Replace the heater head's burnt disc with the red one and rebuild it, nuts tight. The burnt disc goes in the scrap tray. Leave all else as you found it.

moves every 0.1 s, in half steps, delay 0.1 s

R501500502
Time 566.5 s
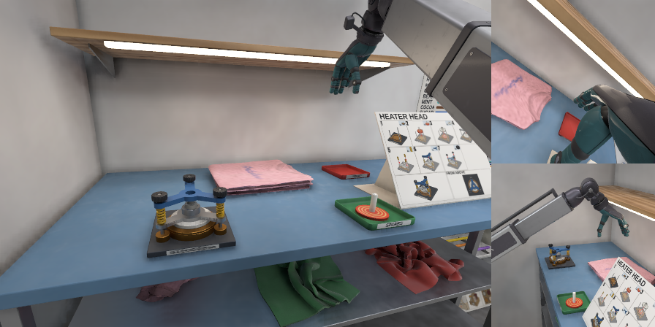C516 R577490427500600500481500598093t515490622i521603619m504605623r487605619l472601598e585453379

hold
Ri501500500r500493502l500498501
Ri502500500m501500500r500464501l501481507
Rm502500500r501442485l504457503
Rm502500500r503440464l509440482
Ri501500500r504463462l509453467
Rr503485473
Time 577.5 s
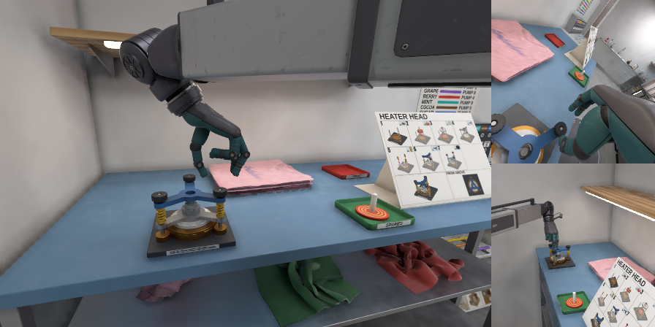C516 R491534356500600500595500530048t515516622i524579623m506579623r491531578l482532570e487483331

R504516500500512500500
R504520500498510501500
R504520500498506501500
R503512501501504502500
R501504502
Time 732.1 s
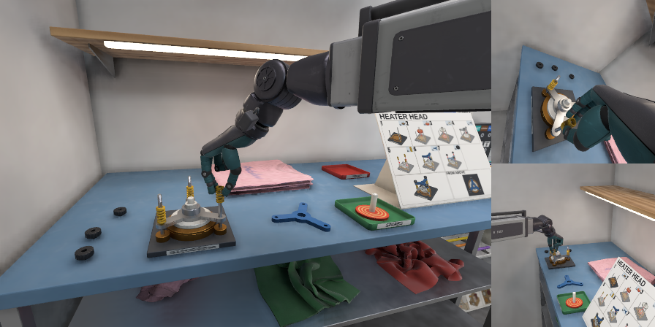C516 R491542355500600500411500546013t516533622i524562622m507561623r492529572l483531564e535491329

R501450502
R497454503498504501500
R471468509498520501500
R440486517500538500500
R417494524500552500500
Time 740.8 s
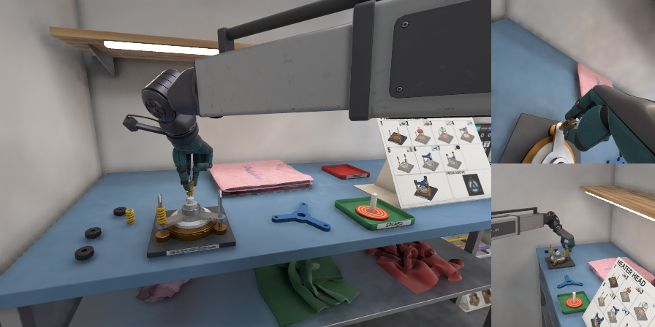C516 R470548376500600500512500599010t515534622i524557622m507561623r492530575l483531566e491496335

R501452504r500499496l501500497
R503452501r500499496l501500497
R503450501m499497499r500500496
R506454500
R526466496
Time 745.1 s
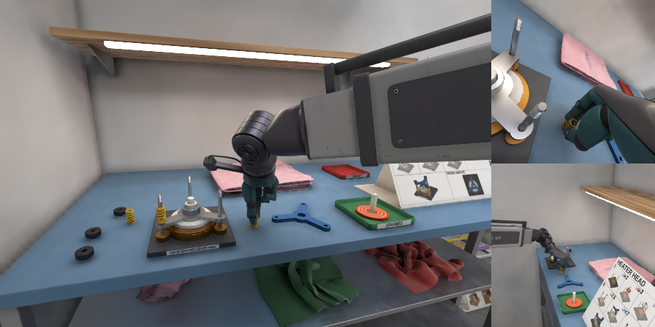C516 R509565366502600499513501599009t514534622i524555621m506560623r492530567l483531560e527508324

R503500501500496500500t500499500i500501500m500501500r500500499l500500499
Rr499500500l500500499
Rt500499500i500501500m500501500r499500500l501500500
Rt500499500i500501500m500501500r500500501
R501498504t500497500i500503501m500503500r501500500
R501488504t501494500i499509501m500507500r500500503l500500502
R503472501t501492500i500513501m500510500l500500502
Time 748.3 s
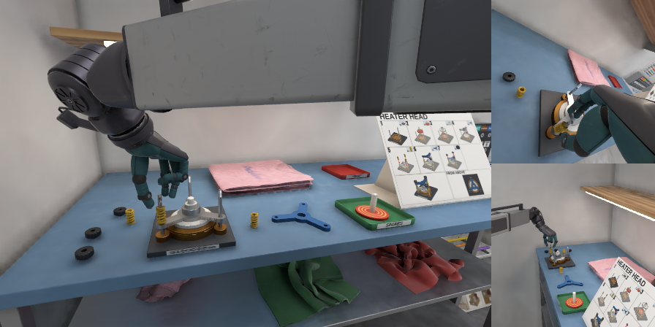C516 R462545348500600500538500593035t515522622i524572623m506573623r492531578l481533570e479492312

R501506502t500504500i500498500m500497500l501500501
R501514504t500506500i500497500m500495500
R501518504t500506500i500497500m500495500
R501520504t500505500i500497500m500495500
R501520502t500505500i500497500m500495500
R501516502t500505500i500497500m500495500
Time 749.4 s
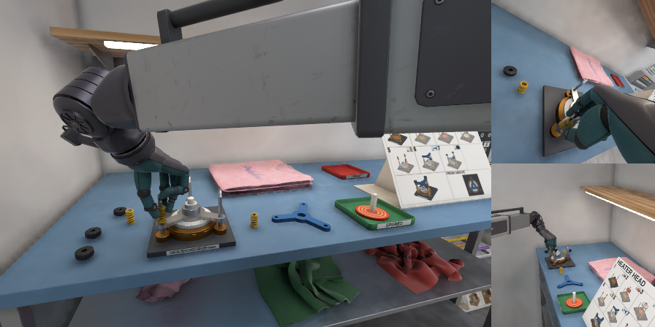C516 R462552348500600500538500593014t515533623i524564623m506560623r492531578l482533570e479498312

Ri500496500
hold
Ri500496499
Rt500502500i500499500m499498500
Rt501507498i499498499m499496498r500499498l501499499
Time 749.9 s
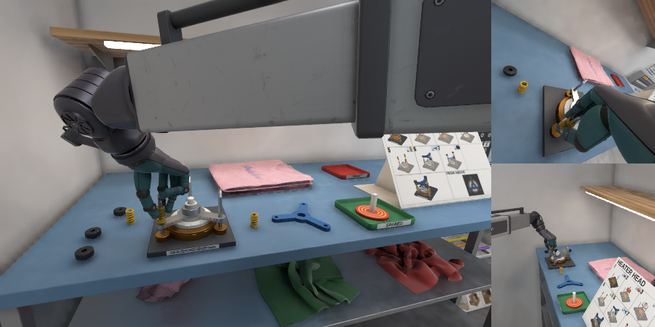C516 R462552348500600500538500593013t515532622i524560622m507560623r492531578l482533570e479498312

R501498502i499499500r500499496l501499496
R501486502t501505499i499498500m500498499
R501472502i500497500r500499496l501499496
R501460504t500505498i500496499m500497499r500499496l501499496
R503456503r500499496
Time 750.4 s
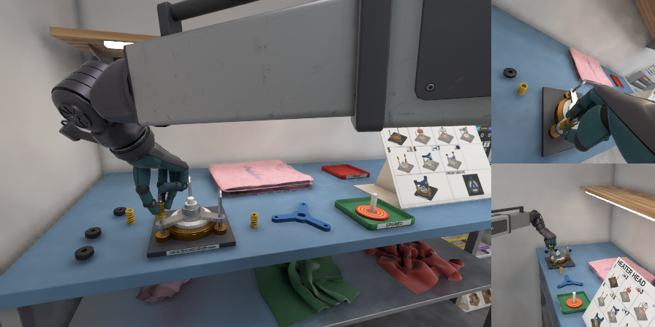C516 R462549348500600500538500593011t515533622i524560622m506558623r492530574l483531566e479496312

R501452502t500507498i499496499r500499496l501500497
R501452502r500499496
R501452502t501507498m500497499l501500498
R508456503500502500500r500500497
R527466504500504500500
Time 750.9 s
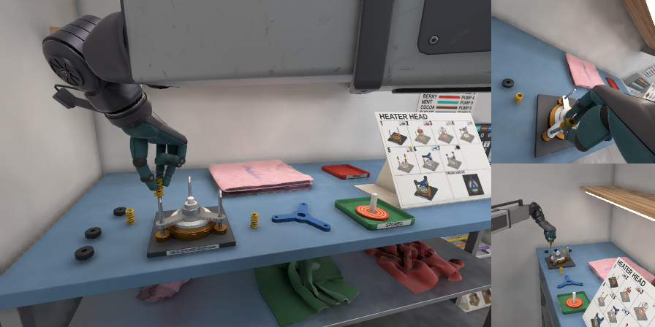C516 R462536348500600500538500593010t515533622i524560622m506558623r492529569l483531561e479485312

R550480506500506500500m500496499r500500497
R569490507500510500500i499495499l500501500
R585496508500514500500t501507498l500501499
R595500508500514500500t500508498r499500497
R601500510500516500500t501509497l501500499
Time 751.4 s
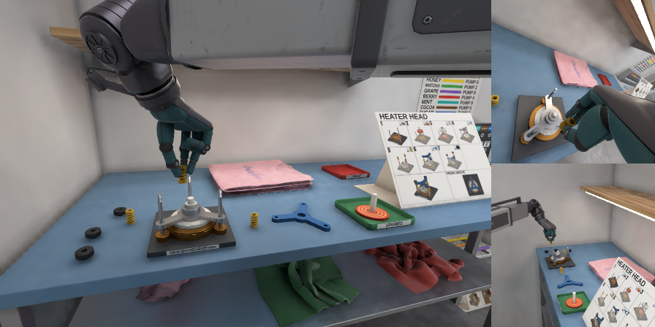C516 R476531349500600500545500589010t515533622i524559622m506557623r492529567l483531559e491481313

R603502511500516500500r500500497l501500499
R602508510499516498500
R595528508499514498500l501500499
R583550509499514498500
R559572507499510498500
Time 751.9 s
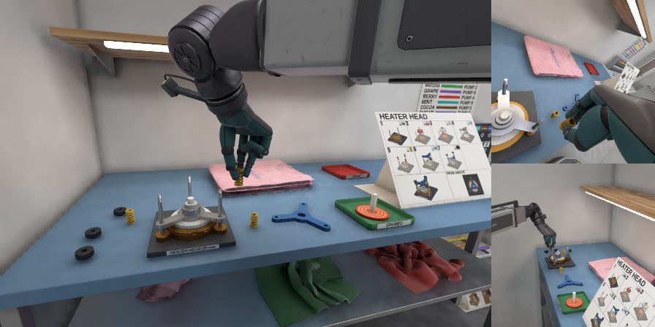C516 R503534351499600500557501582010t515533622i524559622m506557623r492529565l483531557e513483314

R534588506
R516590502500502500500
R505582502
R501562502
R501542502
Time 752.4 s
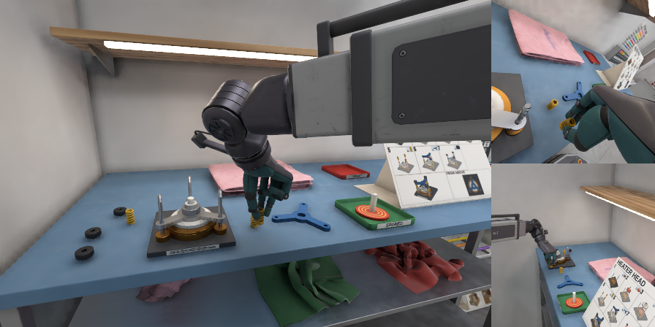C516 R512556352500600500561500580010t515533622i524559622m506557623r492529564l483531557e520501315

R503522501
R501508502
hold
R501500504
hold
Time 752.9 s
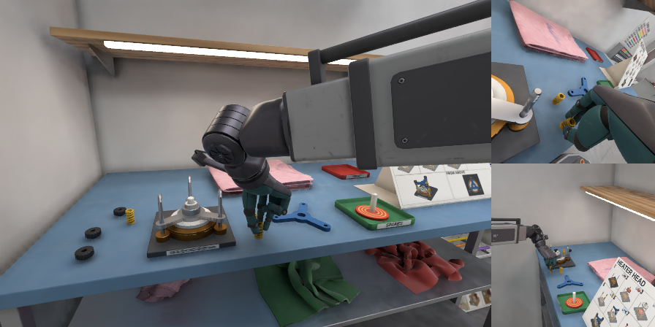C516 R512562352500600500561500580010t515533622i524559622m506557623r492529564l483531557e519506315

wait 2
R501504502
R503510501
R503512501
R501510502
R501506502
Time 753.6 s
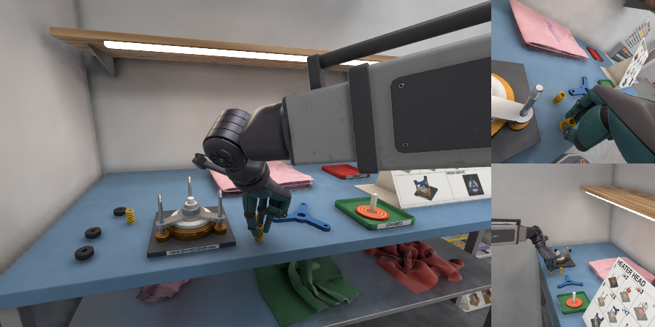C516 R512564351500600500561500580010t515533622i524559622m506557623r492529564l483531557e519507315

R501504504
hold
hold
R503502501
hold
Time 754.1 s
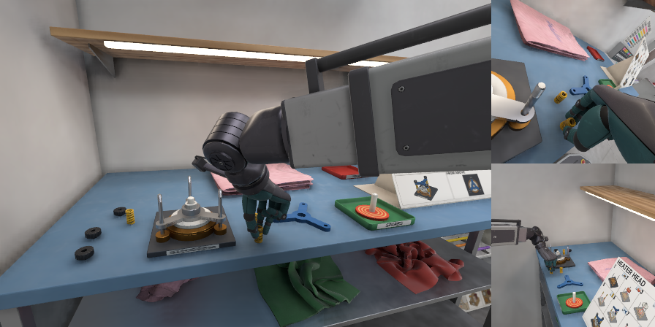C516 R512565352500600500561500580010t515533622i524559622m506557623r492529564l483531557e519508315

Rt500507498i500497500
R501502502500498500500t500502500i500499500m500499500
R501502502500496500500t500499500i500501500m500501500r500500499l501500500
Rr500500501l501500500
Rt500499500i500501500m500501500r499500500l500500501
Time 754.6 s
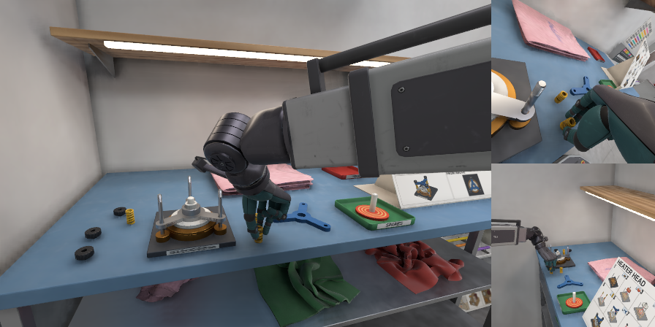C516 R512565352500600500559500581012t515532622i524560622m506558623r493529564l483531557e519508315

Ri500501500m500501500r499500500l499500500
R501498502t500497500i500503501m500504500r500500499l499500500
R503486503t500494500i500507501m500509500r500500503l500500504
R503470503t500491500i500510500m500512500r500501506
R503448501t500490500i500511500m500512500l500501509
R501428502t500489500i500511500m500511500r499503506l500500504
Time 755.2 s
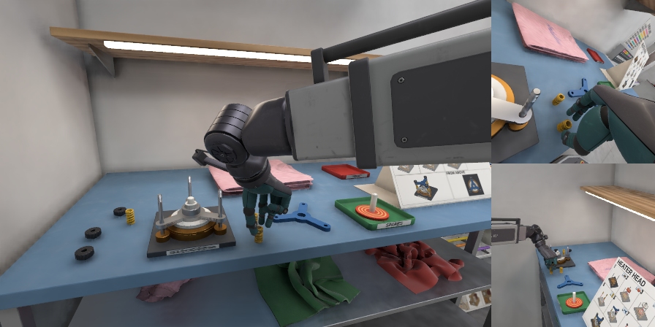C516 R512560352500600500559500581030t515524622i524569624m506569623r492529569l482531561e520506315

R493412505498494501500t500489500i500511499m500511500r499502505l500500506
R481408507497480499500t500490500i500510499m500510500r499502504l500501505
R459420511499454498500t500494500i500506499l500501506
R437440516502432499500t500498500r500500502l500501502
R426466518501418502500l500501502
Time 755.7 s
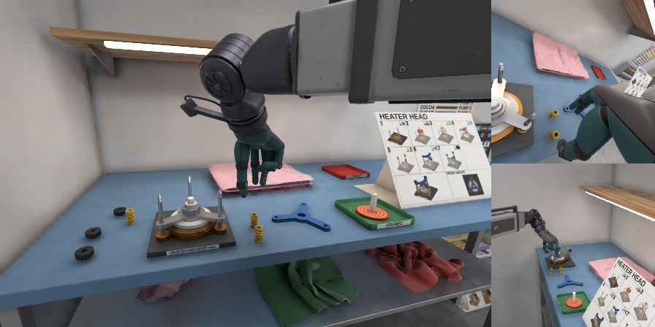C516 R505538353500600499538501592058t515511622i524584623m507584623r491532576l482532569e520488314

R422488520501412502500r500499501
R420498520501410502500
R422500520501412504500
R427498517501420504500l501500501
R438500518501430504500
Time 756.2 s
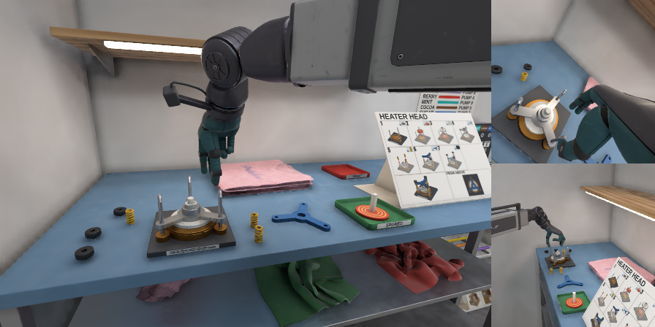C516 R484536357501600500461501592058t515511622i524584623m506584623r491531578l481532570e519484319

R450512515500444504500
R464526512499460503500
R481544505499478503500
R494558502501490502500
R501554502
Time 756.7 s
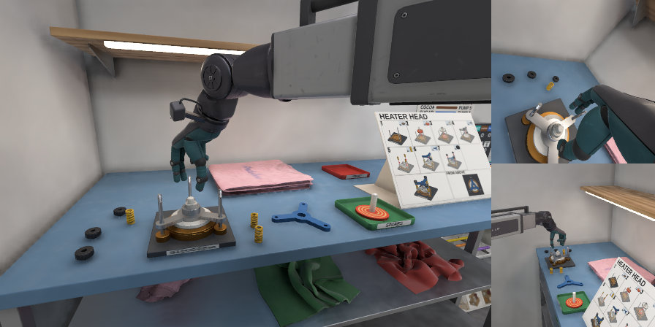C516 R474543359500600500429501571058t515511622i524584623m506584623r491531578l482532570e516489328

R503542503
R503524503
R501510502
hold
hold
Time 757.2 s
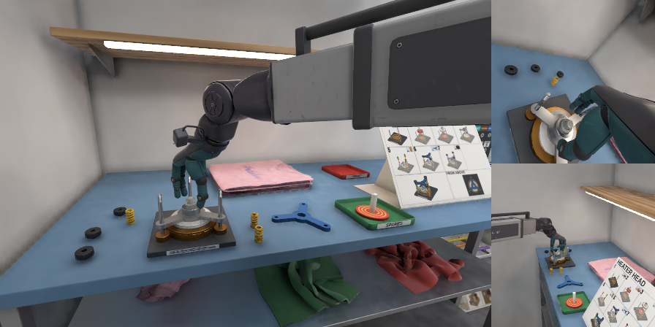C516 R474550360500600500429500570058t515511622i524584623m506584623r491531578l482532570e517497328

hold
R503506501t500504500i500496500m500496500
R503512501498502501500t500505500i500495500m500495500
R502516499i500495500m500494500
R500518500t500503500i500495500m500494500
R501516502i500495500m500494500
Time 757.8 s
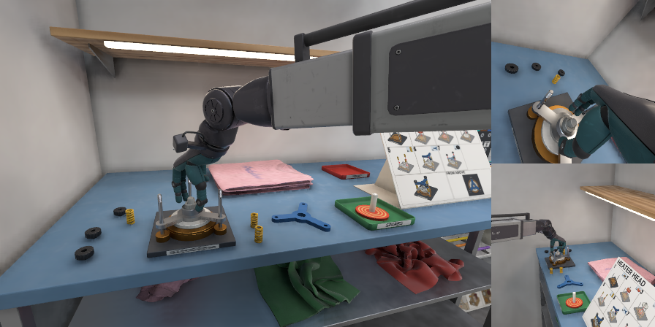C516 R474553359500600499429500571048t515515622i524579623m506578623r491531578l482532570e517499328

R501512502t500502500i500495500m500494500
R503508501t500502500i500495500m500494500
Rt500503500i500495500m500494500
Rt500503500i500495500m500499500
Rt500505500i500495500m500500499
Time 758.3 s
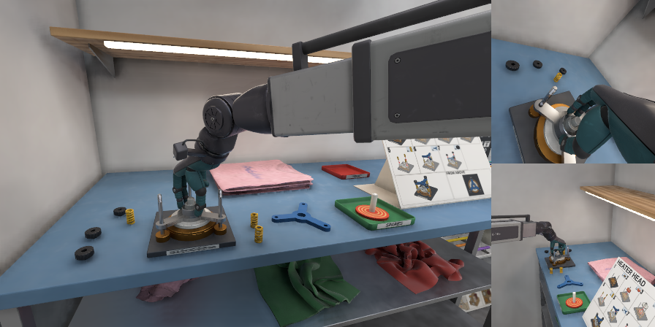C516 R474556359500600500429500571037t515519622i524571623m506571624r491531578l482532570e517501328

Rt500505500
Rt500502500i500498500m500497500
Rt500508498i499495499m500493499r500500498l501500499
Rt501514496i498491498m499490497r500499496l501499497
R501498502t502519494i498489497m499489496l502499496
R501486502i499489498r500499496l502499496
R503470501t501518495i499490498r500499496l502500496
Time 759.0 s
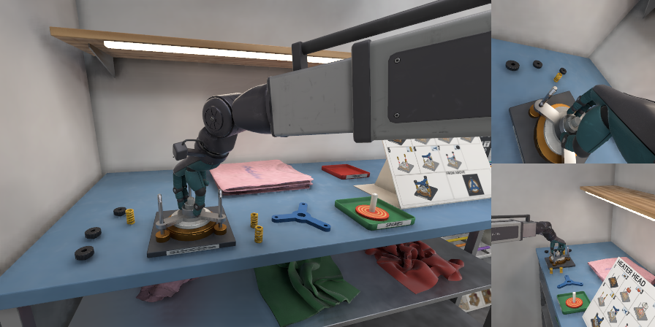C516 R474555359500600500429500571032t515522622i524568623m506570623r491530575l483531567e516501328

R503456501r500499496l501499496
R503450501r500499496l501499496
R503450501r500499496l501500496
R503448501r500499496
R503448503r500499496l500500498
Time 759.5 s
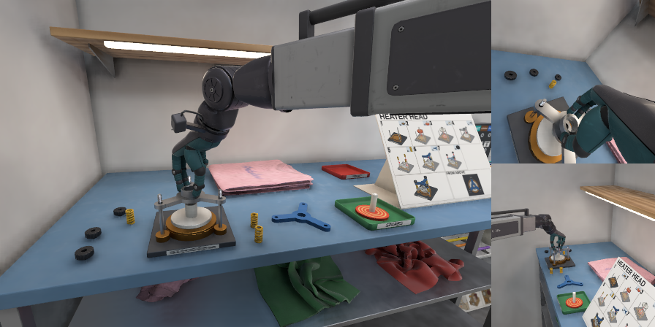C516 R474544359500600500429500571032t515522622i524569623m506570623r492529570l484530560e517492328

R501450504r500500496l500500498
R493454516
R484462530r500500496l500501499
R471476548500502500500
R463492564
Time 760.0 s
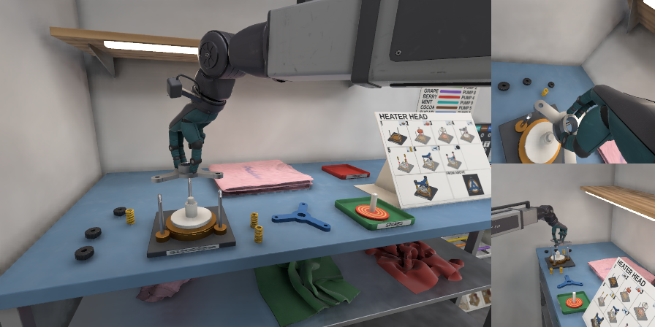C516 R471532363500600499429500571032t515522622i524568623m506570623r492528566l483531557e515482331

R453498578500502500500
R446498587
R444498593501504502500
R444504594
R446522587503502501500
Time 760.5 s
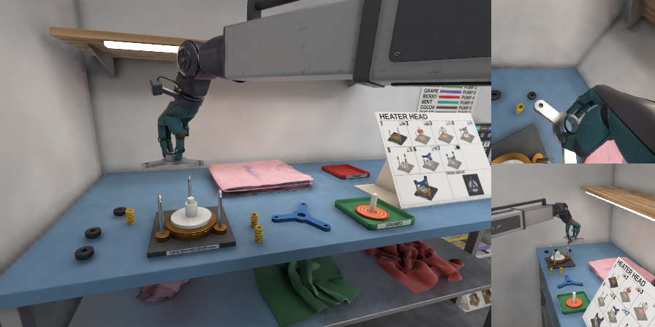C516 R457532385500600499431501573032t515522622i524568623m506570623r492528565l483531556e500481350

R453546578503502501500
R468574555
R483592533
R494596513
R499590503
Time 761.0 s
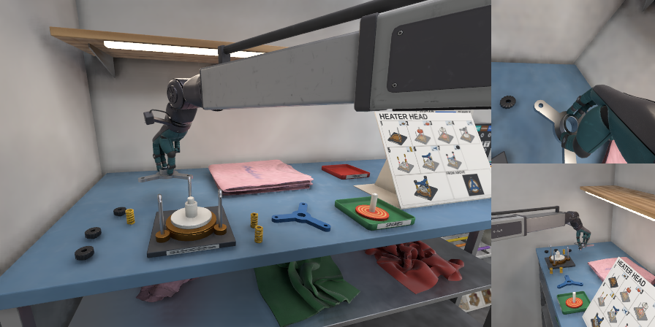C516 R447550400500600499432501573032t515522622i524568623m506570623r492528565l483531556e488494366

R502570499
R502548499
R503524501
R502508499
hold
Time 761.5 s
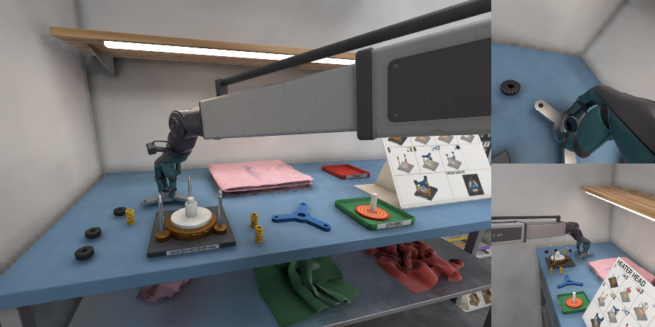C516 R447564400500600500432500573032t515522622i524568623m506570623r492528565l483531556e488509367

R503500501
hold
R503498501
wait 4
R503502501
R503508501498502501500
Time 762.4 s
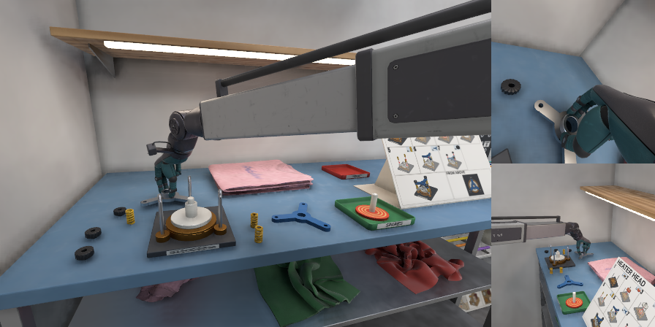C516 R447564400500600500432500573032t515522622i524568623m506570623r492528565l483531556e488509366

R501510502
R501508502
R503504501
hold
hold
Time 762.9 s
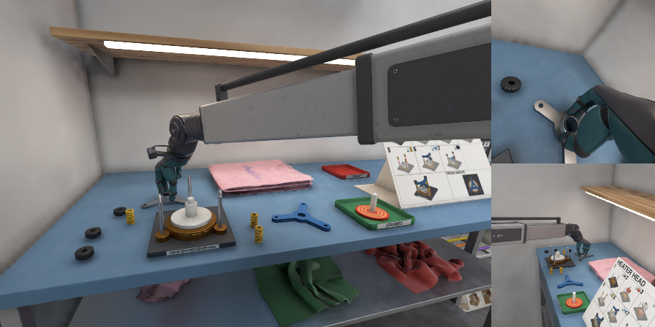C516 R447567400500600499433500574032t515522622i524568623m506570623r492528565l483531556e488511367

R501500502
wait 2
Rt500514497i499492499m500493498
Rt500505499i500497499m500498499r500500499
R502498499t500499500i500501500m500501500r500501500
Rr499500500
R501498502t500499500i500501500m500501500r500500499
R501496502i500501500r500500499
R503484501t500498500i500503500m500503500
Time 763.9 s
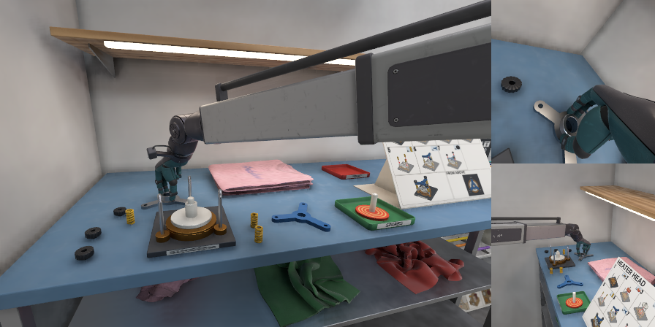C516 R447567400500600499433500574036t514520622i524570623m506572623r492528565l483531557e488511367

R503470501t501494500i500508500m500507500r500500503l500499504
R501448502i500508500r500500505l500500504
R503428501t500498500r500502508l500501509
R507410495r500502506l500501506
R513406484500498500500r499502505l500500506
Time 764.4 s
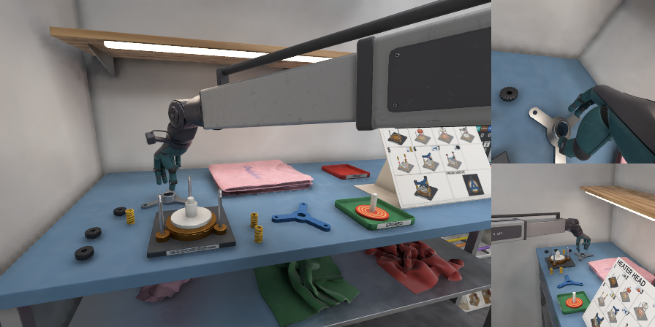C516 R447556400499600499433500574049t515514622i524578623m506579623r492529571l483531561e488502366

R524416463t500501500l500500505
R538432442500498500500r500501503
R549458427500498500500
R556482418r500500501l500501502
R557496416499498498500
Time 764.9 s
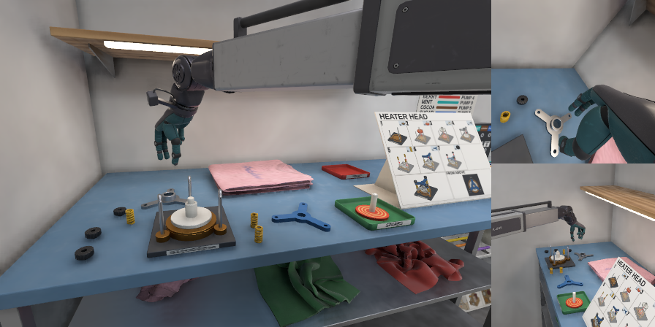C516 R455536388499600500431499573048t515516622i524579623m506579623r492531578l482531569e497485355

R557500416499496498500
R554502419l500501501
R551502427
R541508439497498499500
R530518456
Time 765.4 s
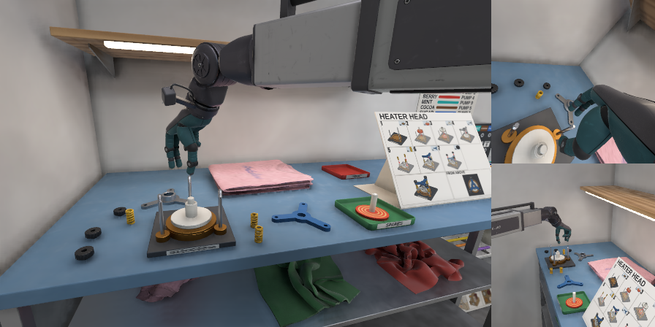C516 R470535366499600501430499572048t515516622i524579623m506579623r491531578l482532570e512485334

R518536476
R508550493
R502552499
R503542501
R503522501
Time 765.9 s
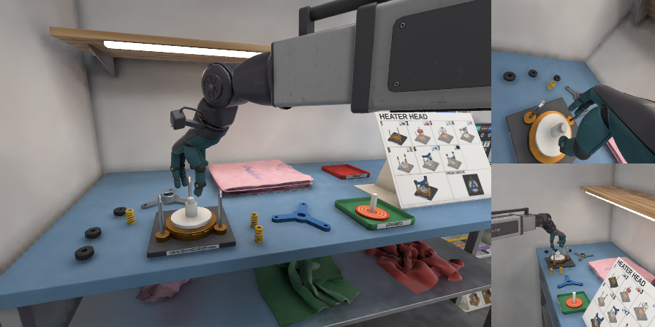C516 R474545359500600500430500571048t515516622i524579623m506579623r491531578l482532570e516493328

R503508503
R501502504
hold
hold
R501506502t500501500i500498500m500498500
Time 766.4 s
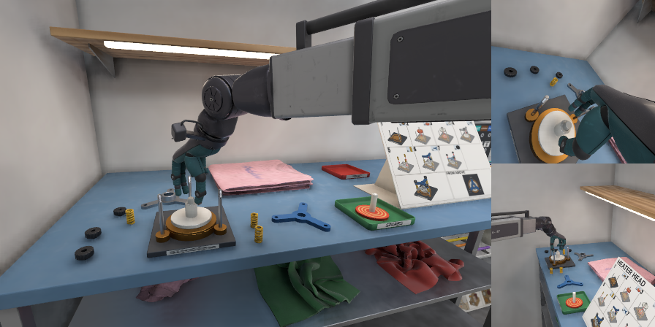C516 R474548359500600500430500571048t515516622i524579623m506579623r491531578l482532570e516495328

R501514502t500504500i500495500m500495500
R501518502
R501520502i500495500m501495500
R503520501t500502500i500495500m501495500
R503518503t500503500i500495500m500495500
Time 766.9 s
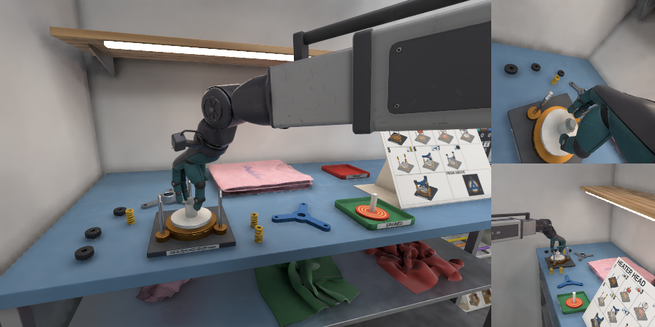C516 R474553359500600500429500571038t515519622i524573623m506573623r491531578l482532570e516498328

R501512504t500504500i500495500m500495500
R501506502t500505500i500495500m500495500
Rt500505500i500495500m500495500
R503502501t500505500i500495500m500495500
Rt500505500i500494500m500495500
